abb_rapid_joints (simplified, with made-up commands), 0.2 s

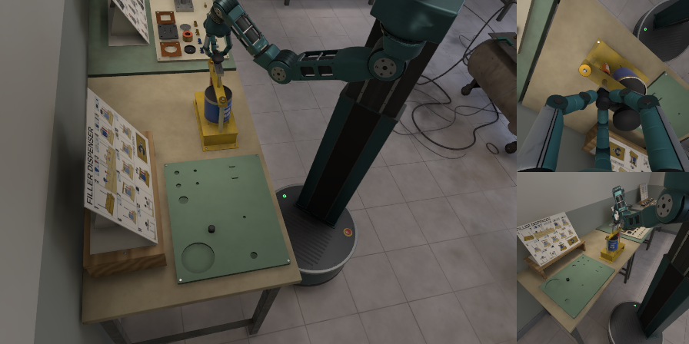R joints 86 54 73 -27 -94 -145, 74 -587 1083, 0 -3 -100, 64 77 -3, 22, tips 0 -19 152, 17 10 152, -16 9 152. Torso joints 721. Base. Camera 1084 73 1974, -56 -22 -80, -51 85 13
MoveAbsJ [85.6,53.9,72.9,-26.9,-93.5,-145.5], v10, fine, tool0;
g_MoveTo 21.9;
Set_thumb [0.0,-18.7,152.2];
Set_index [17.4,10.1,152.0];
Set_middle [-16.4,9.5,151.8];
Set_torso [721.4];
Set_base [0.0,0.0,0.0];

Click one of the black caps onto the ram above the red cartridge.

MoveAbsJ [85.6,53.9,72.9,-26.9,-93.5,-145.4], v10, fine, tool0;
g_MoveTo 32.9;
Set_thumb [0.0,-24.7,152.2];
Set_index [22.9,13.6,152.0];
Set_middle [-21.2,12.4,151.8];
